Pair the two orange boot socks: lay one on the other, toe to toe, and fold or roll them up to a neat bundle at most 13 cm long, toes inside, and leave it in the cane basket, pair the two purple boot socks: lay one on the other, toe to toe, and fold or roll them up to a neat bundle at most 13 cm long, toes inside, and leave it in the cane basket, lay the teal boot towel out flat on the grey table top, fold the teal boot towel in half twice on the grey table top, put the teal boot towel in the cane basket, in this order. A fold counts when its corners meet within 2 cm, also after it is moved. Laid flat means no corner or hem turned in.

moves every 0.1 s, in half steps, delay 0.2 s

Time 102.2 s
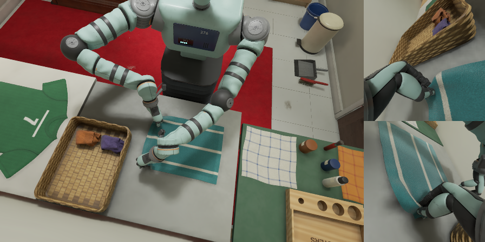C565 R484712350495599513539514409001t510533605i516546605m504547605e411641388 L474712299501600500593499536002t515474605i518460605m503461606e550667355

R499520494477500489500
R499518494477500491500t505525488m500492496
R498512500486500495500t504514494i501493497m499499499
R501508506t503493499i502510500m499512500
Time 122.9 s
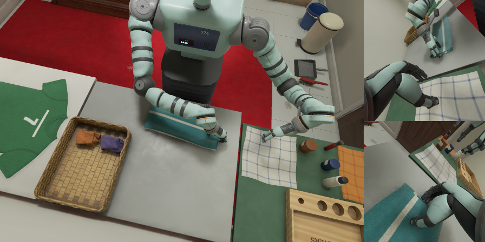C565 R553716332490599503594511469046t513509605i518568605m504567605e471674372 L605688324500600500595500532050t512492605i518430605m504429605e636686387

R494508501t500505500i500495500m500495500
R492508502i500495500m500495500
R493508504t500505500i500495500m500495500
R493508504t500505500i500495500m500495500
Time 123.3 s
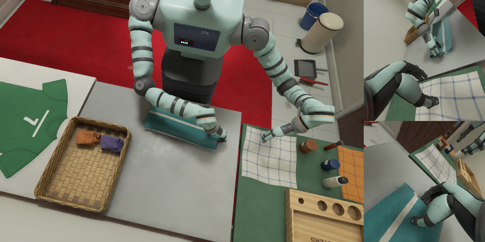C565 R553716332490599503594510469039t513512605i518566605m504562605e471674372 L605688324500600500595500532050t512492605i518430605m504429605e636686387

R492508502t500505500i500495500m500495500
Rt500505500i500495500m500495500
R494508501t500506499i500495500m500495500
R492508502500500502500t500507499i500495500m500495500
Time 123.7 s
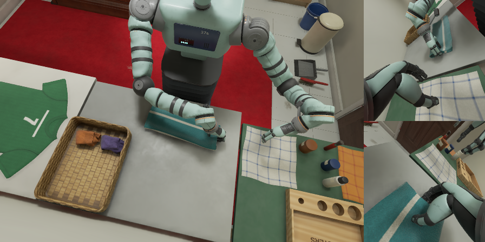C565 R552716333490599503594511469030t512516605i518561605m504555605e470675372 L605688324500600500595500532050t512492605i518430605m504429605e636686387

Ri500495500m500495500
R495508503i500495500m500495500
R495508503t500505500i500495500m500495500
R495508503t500505500i500495500m500495500
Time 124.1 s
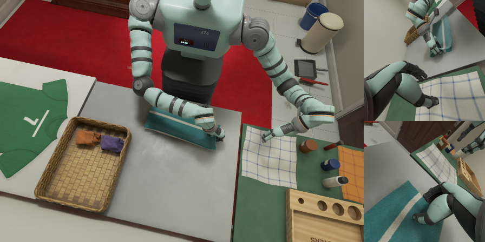C565 R551716333489599503594511469022t513519604i518557605m504550605e470675372 L605688324500600500595500532050t512492605i518430605m504429605e636686387

R492508502t500506500i500495500m500494500
Rt500502500i500494500m500494500
R495510503i500494500m500495499
R495510503i500494500m500499499
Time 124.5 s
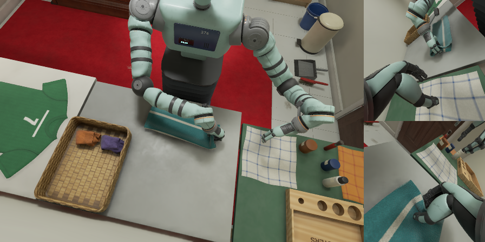C565 R550716333489599503594512469016t512521605i518551606m504546606e469675372 L605688324500600500595500532050t512492605i518430605m504429605e636686387

R492510502i500493500
R490508502i500492499
R485498506499500496500i500491498
R477484508498500492500t501508499i499494498m500497499
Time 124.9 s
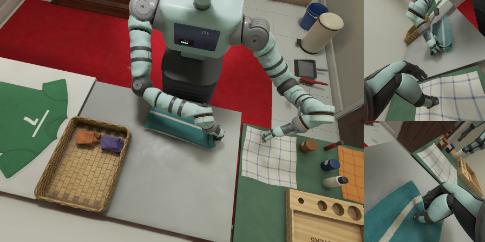C565 R550716333489599503594512469014t512520605i518547607m504546606e468675372 L605688324500600500595500532050t512492605i518430605m504429605e636686387

R470468511495500489500t502518496i498489496m500493497
R466458514495500487500t503526492i498485493m500491496
R470460511497500488500t503526490i498483492m501491496
R480470509498500492500
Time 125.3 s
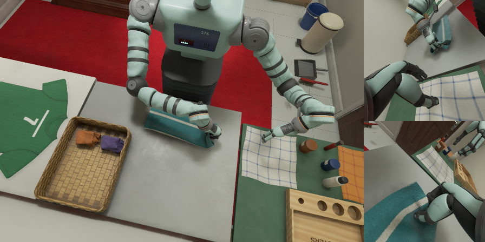C565 R544710335496600500595503468005t512525604i517542605m503543605e459676373 L605688323500600500595500532050t512492605i518430605m504429605e636686387

R489486505499500496500i498483491m501490495 L499502502
Rt503525490
Rt503526490i497483491m499489495
hold
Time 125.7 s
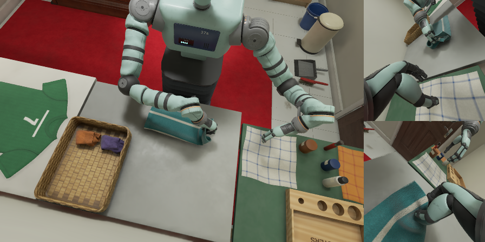C565 R542706336500600499595500468004t512526604i518541605m505544606e455675374 L605688324500600500595500532050t512492605i518430605m504429605e636686387

hold
R499500502i497482491
hold
Rm503489495
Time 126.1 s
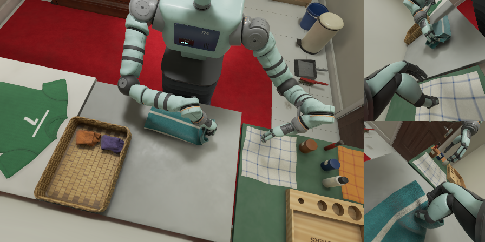C565 R542706336500600499595500468004t512526604i518541605m501543606e455675374 L605688324500600500595500532050t512492605i518430605m504429605e636686387

Rt504527489
Rm503489494
Ri497482491
hold
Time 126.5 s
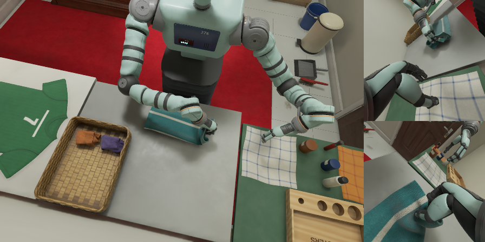C565 R542705336500600499595500468004t512525604i518541605m503542607e455675374 L605688324500600500595500532050t512492605i518430605m504429605e636686387

hold
Rt504528489m503489494
hold
hold
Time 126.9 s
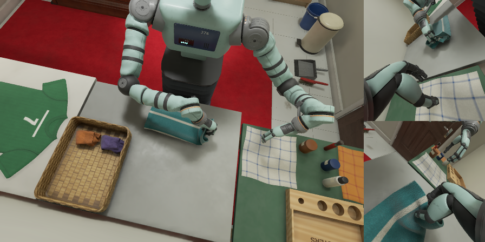C565 R542706336500600499595500468004t512525605i518540605m502542606e455675374 L605688324500600500595500532050t512492605i518430605m504429605e636686387

hold
hold
R478494509499500494500
R455486517497500488500
R431480523496500484500
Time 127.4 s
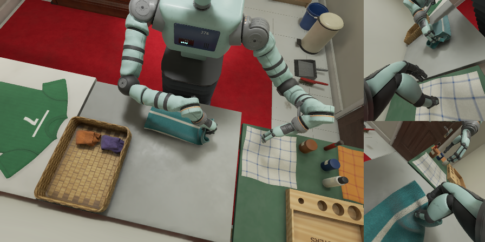C565 R540705336502600499595498468004t513525605i518540605m505543607e452676374 L605688324500600500595500532050t512492605i518430605m504429605e636686387

R416476528495500481500e413522550
R408480530495500479500e410526563
R408486530494500477500e411526575
R407500531492498475500e417530590
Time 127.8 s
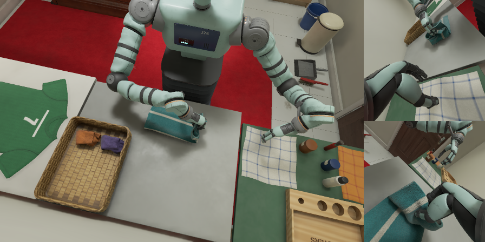C565 R523700342515599495593484468004t513526605i518541605m505543607e434681385 L605688324500600500595500532050t512492605i518430605m504429605e636686387

R407510531492500473500
R409522532493500471500
R415528531491500471500
R426532524492500477500
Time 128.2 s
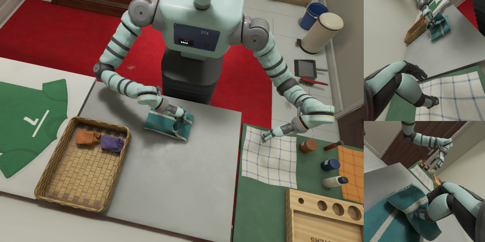C565 R504701348535593489588463470004t513526604i518541605m505544608e417687407 L605688324500600500595500532050t512492605i518430605m504429605e636686387

R439534521494500483500
R456532515497500488500
R470524511498500492500
R485514506
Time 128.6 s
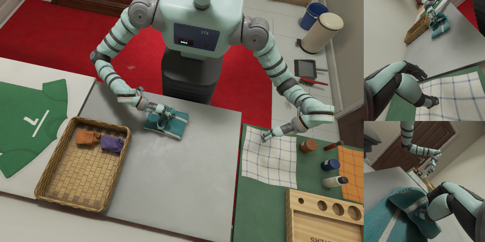C565 R491707353548587484582450472003t513527604i518542605m505544608e413691425 L605688324500600500595500532050t512492605i518430605m504429605e636686387

R497506503500500498500
hold
hold
hold
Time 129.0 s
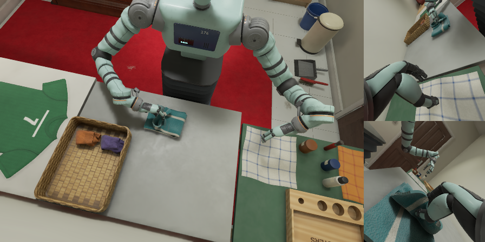C565 R489709353549586484581448472003t513527604i518542605m505544608e413692427 L605688324500600500595500532050t512492605i518430605m504429605e636686387

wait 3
R497500503499500494500
R491502504495500487500
R487502505491498480500
R487502505490498474500
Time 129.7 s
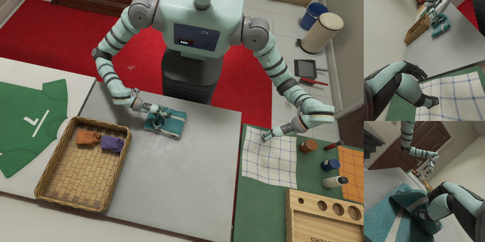C565 R489709353552584483579446473003t513527604i519542605m505544608e414694429 L605688324500600500595500532050t512492605i518430605m504429605e636686387

R489502505492500477500
R491502504494500483500m499486492
R495502503496500491500
hold
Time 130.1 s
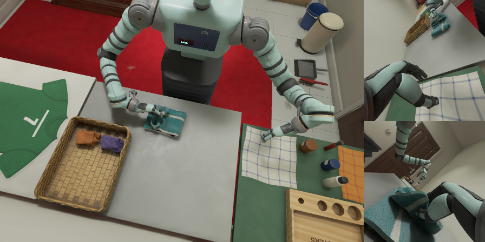C565 R486708354565573479569432477003t513527604i519542606m505544608e418699435 L605688324500600500595500532050t512492605i518430605m504429605e636686387

hold
hold
R500500500502500500500t502522492i497484493m499490494
R502500500t501504499i499503500m498506498
R502498500501502504500t500484501i500524502m499524499
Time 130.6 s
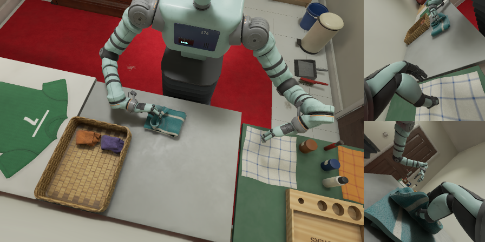C565 R486708354567571478568430478003t513527604i519542606m505545608e419699435 L605688324500600500595500532050t512492605i518430605m504429605e636686387

R503498497502502510500t500477500i500529500m501531499
R505498497506500515500t500475500i499524499m501524498
R506498499507500519500t500486500i499515498m501511498
R506498499507500521500t500495500i499506499
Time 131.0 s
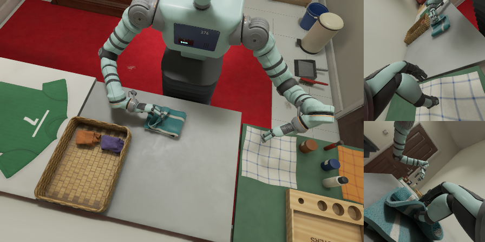C565 R487708353563575479571434476042t513512605i519565607m503569607e416697432 L605688324500600500595500532050t512492605i518430605m504429605e636686387

R508500498508500523500
R508500498508500523500
R508500500507500521500
R506502501507500521500
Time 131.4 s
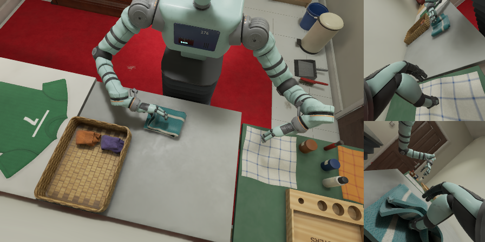C565 R488708352548586484582450472059t512503605i517574606m504575605e411690426 L605688324500600500595500532050t512492605i518430605m504429605e636686387

R508502500507498521500
R508502498508498523500
R508502498506500523500e499480463
R508504498505500521500
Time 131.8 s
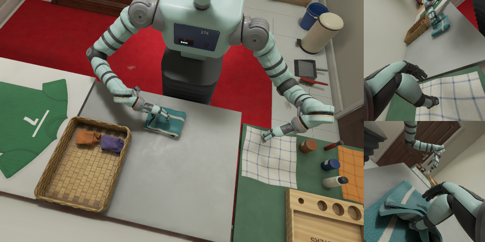C565 R489708352533594490589466470059t512503605i517574606m504575605e409684418 L605688324500600500595500532050t512492605i518430605m504429605e636686387

R508504500507500521500
R508506500508500523500
R508506500507500521500
R508504500506500517500
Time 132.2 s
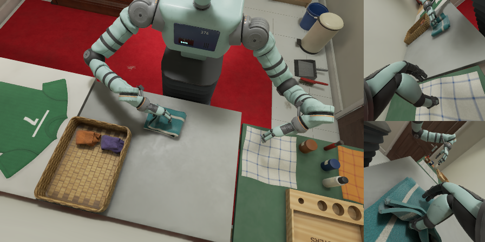C565 R490709352516599494593483468059t512503605i517574606m504575605e410680410 L605688324500600500595500532050t512492605i518430605m504429605e636686387

R506504499503500512500
R502504500501500506500
R500502502
hold
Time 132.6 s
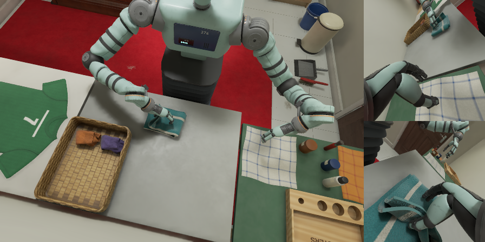C565 R491710351507600498594493468059t512503605i517574606m504575605e411678405 L605688324500600500595500532050t512492605i518430605m504429605e636686387

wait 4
R499502502
R489502507
R476502512500500502500
R463502517
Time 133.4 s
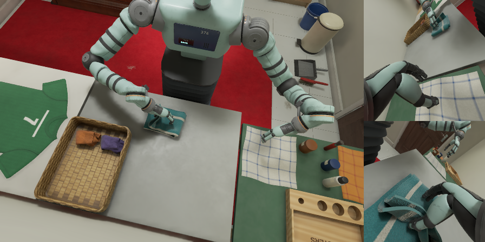C565 R491710352507600498594493468059t512504605i517574606m504575605e411678406 L605688324500600500595500532050t512492605i518430605m504429605e636686387

R453502519500498502500
R451502520
R453504519
R455504519
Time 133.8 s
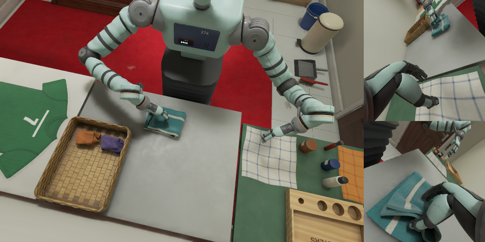C565 R481710355506600498595494469059t512504605i517574606m504575605e405674412 L605688324500600500595500532050t512492605i518430605m504429605e636686387

R457502518500500502500
R459502516
R459502516e484488535
R457498517
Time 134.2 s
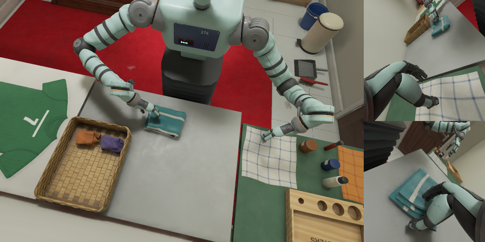C565 R472711359505600498595495469059t512504605i517574606m504575605e400670420 L605688324500600500595500532050t512492605i518430605m504429605e636686387

R461490518
R472468513503500503500
R485448508504500507500
R493448504502500508500
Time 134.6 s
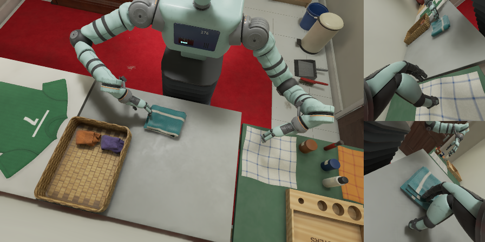C565 R464708362505600499595495469059t512504605i517574606m504575605e397665426 L605688324500600500595500532050t512492605i518430605m504429605e636686387

R497460503501500506500
R499480502
hold
hold
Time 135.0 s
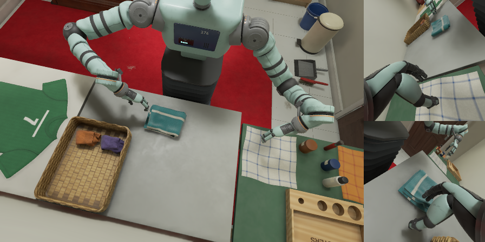C565 R462698363500600500595500469059t512504605i517574606m504575605e395658424 L605688324500600500595500532050t512492605i518430605m504429605e636686387

R523504494500500502500t500501500i500499500m500498500
R552508485501498506500t500502500m500499500
R577510477502496510500t501510500i500494500m500496500
R594512473503498514500t501500500i500501500m500499500
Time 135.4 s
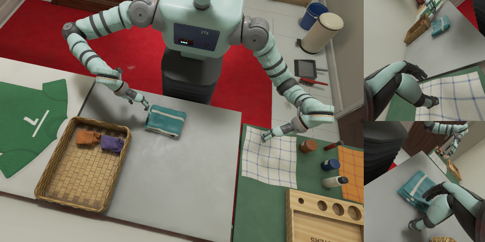C565 R466698362499600501595502469058t512504605i517574606m504574605e397660418 L605688324500600499595500532050t512492605i518430605m504429605e636686387

R602512471503498514500t500508500i500495500m500496500
R605510473503496514500t500497500i500501500m500501500e578520395
R605512473503496514500m500501500e587514401
R598512472503498512500e590506411
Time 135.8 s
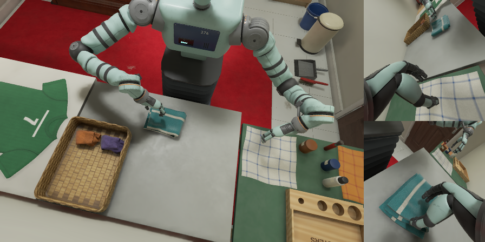C565 R486701355489599504595512471049t513510605i517571606m504571605e411665395 L605688324500600500595500532050t512492605i518430605m504429605e636686387

R581510479502498510500
R560508486501498506500
R533504492
R510502500500500500500
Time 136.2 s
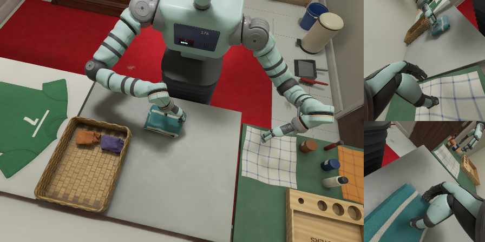C565 R506703349479598506594522474054t513506605i517572606m504573605e428665379 L605688324500600500595500532050t512492605i518430605m504429605e636686387

hold
hold
hold
hold
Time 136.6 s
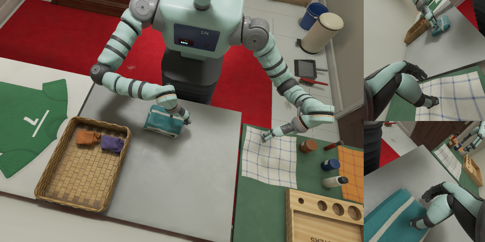C565 R509703349479597507594522474054t513506605i517572606m504573605e429665378 L605688324500600500595500532050t512492605i518430605m504429605e636686387

R500518500498500500500
R502536500498498500500
R502548500
R502552500
R502538501
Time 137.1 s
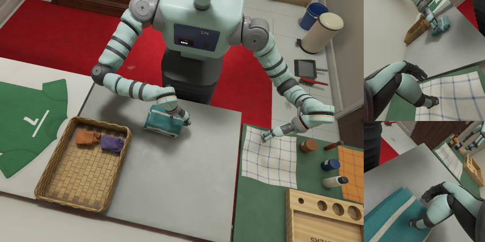C565 R509710348478597506594523475054t513506605i517572606m504573605e430669380 L605688324500600500595500532050t512492605i518430605m504429605e636686387

R500524502
hold
Rt500501500i500499500m500497500
R497508503500500502500t500503500i500496500m500495500
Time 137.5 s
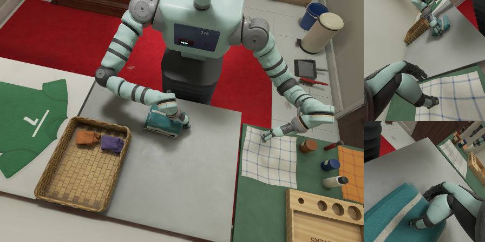C565 R510715348479598506594522475054t513506605i517571606m504572605e431673381 L605688324500600499595500532050t512492605i518430605m504429605e636686387

R497508503501500504500
R495508503t500503500m500495500
R492508502499500506500t500503500i501496500m500495500
R492508502t500504500i501495500m500495500
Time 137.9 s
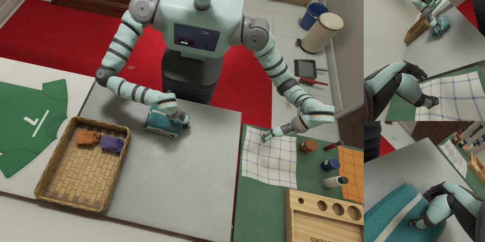C565 R510715348478597506594523475050t513507605i517571605m504567605e431672381 L605688324500600500595500532050t512492605i518430605m504429605e636686387

R493508504501500506500m500495500
R493508504502500508500t500504500i500495500m500495500
R492508502t500504500i500495500m500495500
R492508502501498506500t500504500i500495500m500495500
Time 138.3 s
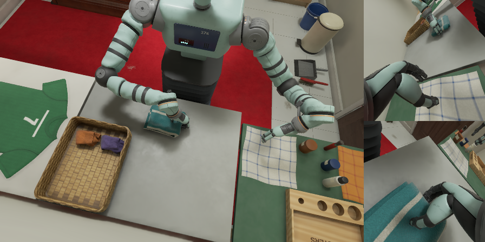C565 R509715348475597506593526475043t513509605i518568605m504561605e432671380 L605688324500600500595500532050t512492605i518430605m504429605e636686387

R493508504501500506500t500505500i500495500m500495500
R493508504501500506500i500495500m500494500
R493508504501500506500t500505499i500495500m500494499
R494508501501500506500t500506499i500496500m500494499
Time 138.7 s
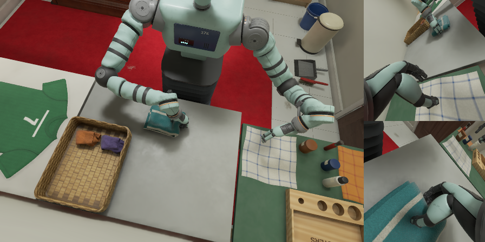C565 R508715349472596507592529475034t513513605i518562605m504556606e432670379 L605688324500600500595500532050t512492605i518430605m504429605e636686387

R494506501t500506500i500496501m500494500
R495506503501500504500i500497500
R495506503501500506500t500506500i500496500m500495500
R495506503t500507500i500495500m500493499
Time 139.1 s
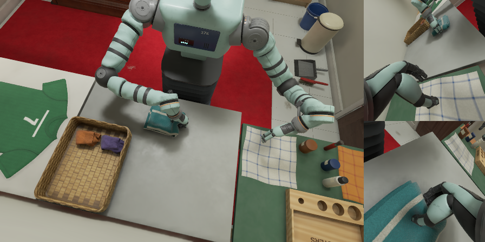C565 R507715349470595508592531476026t513515605i518557605m504551606e433670378 L605688324500600500595500532050t512492605i518430605m504429605e636686387

R495504503501500504500t500507499
R495504503501500504500t500503499i500496500m500493499
R495504503501500504500i500495500m500498499
R495504503501500504500i500495500
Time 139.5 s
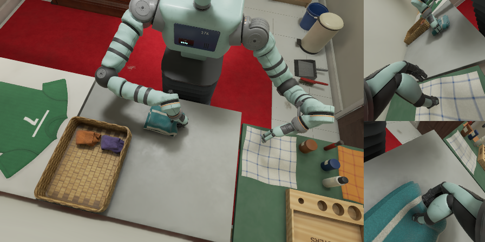C565 R507716349466594509591535476020t513517605i518552605m504547607e433669378 L605688324500600500595500532050t512492605i518430605m504429605e636686387

R495502503i500495500
R489490505i500494500
R481474507497500495500t500503500i500494500
R475456508497500488500i500493499e463488517
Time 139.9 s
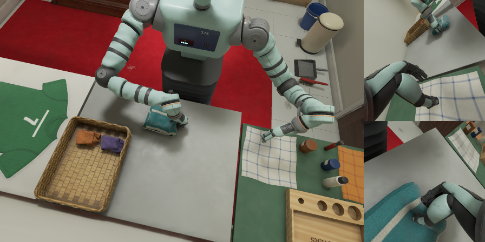C565 R505715349465593509590537476019t513516605i518547606m504547606e433667377 L605688324500600500595500532050t512492605i518430605m504429605e636686387

R469446509497500486500i500492498e458482520
R465440508497502486500t501513498i499491497m500495498e454472521
R465434506497504486500t502522495i498487495m500492497e454468523
R464430504494508485500t503529491i497483492m500490495
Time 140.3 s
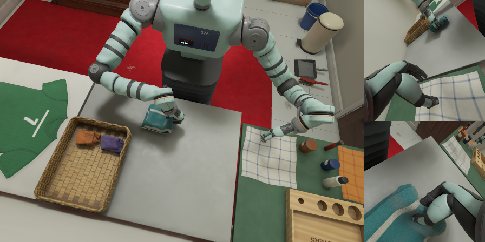C565 R499703351474596506593527474015t513517605i518542605m504546606e423663382 L605688324500600500595500532050t512492605i518430605m504429605e636686387

R463428501494514485500t502528491m501490496
R460426497494516485500i497483491
R460424495494518483500i497482491
R462424497494518483500t502527491m500489495
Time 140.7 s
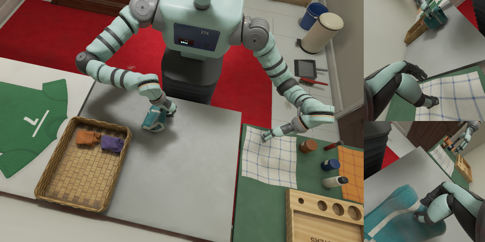C565 R493689351484599504593516467009t513521604i518541605m504544606e413655388 L605688324500600500595500532050t512492605i518430605m504429605e636686387

R462426497494518485500
R468440497497516486500
R477456499498512490500i497480490m500488494
R488478501499506494500
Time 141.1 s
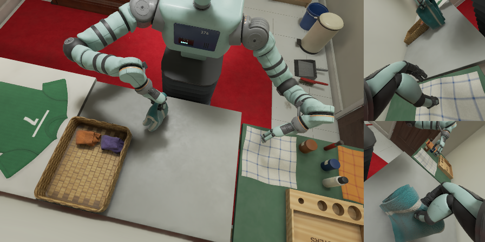C565 R484671349498600500588502452008t512523604i518542606m504544607e405647396 L605688324500600500595500532050t512492605i518430605m504429605e636686387

R496494501t504527491
Ri497480490
hold
Rt504527490m503488494
